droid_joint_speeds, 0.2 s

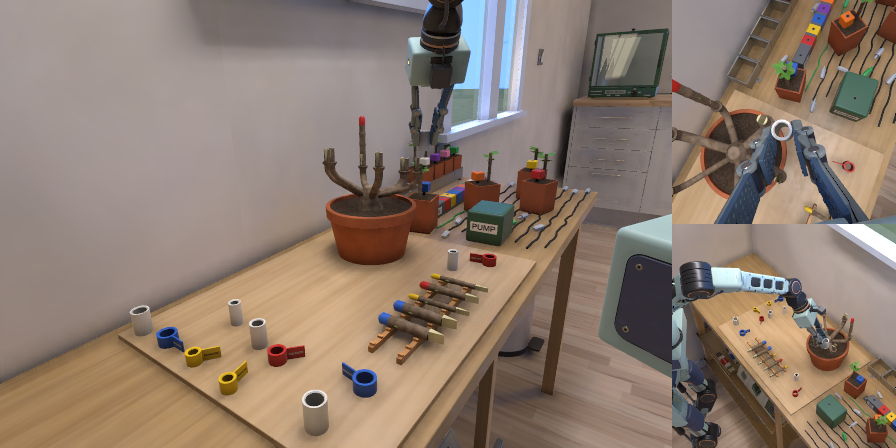R joints 42 43 52 101 106 -42 72, 650 -98 259, 44 -20 -87, -40 -91 0, 22. Torso joints 423. Camera -50 416 376, 86 -38 -33, -42 -91 -4

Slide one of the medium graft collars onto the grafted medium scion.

[-0.31, 0.11, 0.16, -0.62, 0.36, -0.45, -0.43, 0.85, 0.000]
